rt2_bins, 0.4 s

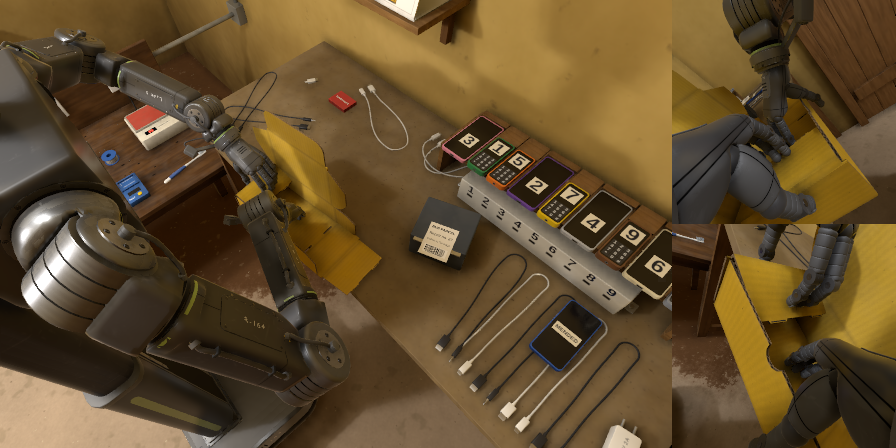R 336 -29 872, -13 -6 -99, 78 60 -14, 81, tips 13 -7 103, 18 89 104, 3 90 105, -10 90 102, -23 88 86. L 355 84 920, 3 -21 -98, -19 96 -21, 48, tips 16 -7 105, 18 -66 106, 3 -68 105, -11 -64 102, -23 -66 91. Base. Camera 167 -533 1668, 29 46 -84, 77 -64 -9

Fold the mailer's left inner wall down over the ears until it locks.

0 128 128 128 128 128 128 1 128 128 128 128 128 128 128 128 128 128 128 128 128 128 128 126 127 114 149 133 122 147 127 132 128 128 127 128 128 128 128 128 128 128 128 128 128 128 128 128
